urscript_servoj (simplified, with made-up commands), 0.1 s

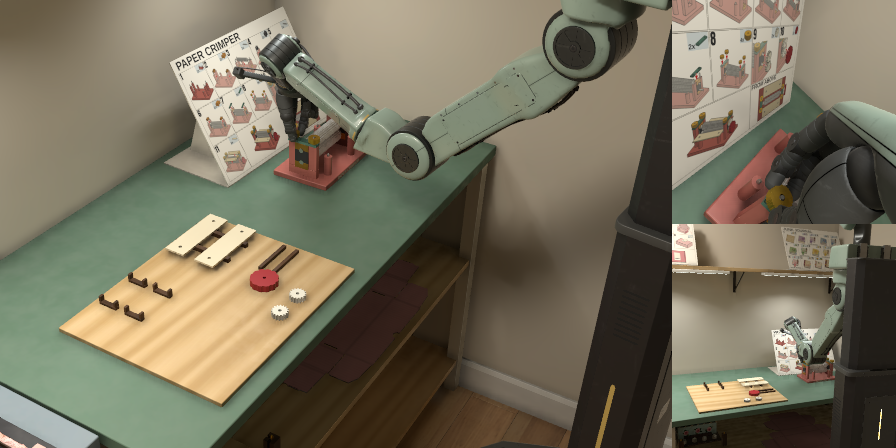R joints -2 38 74 -35 -98 63, 753 -88 121, 1 0 -100, 33 -94 0, 13, tips 14 41 148, 32 71 150, 8 74 150, -13 51 68. Torso joints 637. Base. Camera -440 1325 1099, 50 -67 -55, -79 -62 3
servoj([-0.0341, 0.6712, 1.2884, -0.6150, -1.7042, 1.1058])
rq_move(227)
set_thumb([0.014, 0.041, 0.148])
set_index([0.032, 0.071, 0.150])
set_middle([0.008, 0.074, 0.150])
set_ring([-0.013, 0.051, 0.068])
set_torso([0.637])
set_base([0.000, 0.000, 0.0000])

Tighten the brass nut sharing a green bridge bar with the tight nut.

servoj([-0.0508, 0.7469, 1.1459, -0.6566, -1.7845, 1.3139])
rq_move(255)
set_thumb([0.026, 0.077, 0.132])
set_index([0.028, 0.051, 0.141])
set_middle([0.007, 0.054, 0.140])
set_ring([-0.013, 0.051, 0.067])
set_base([0.000, 0.000, 0.0004])
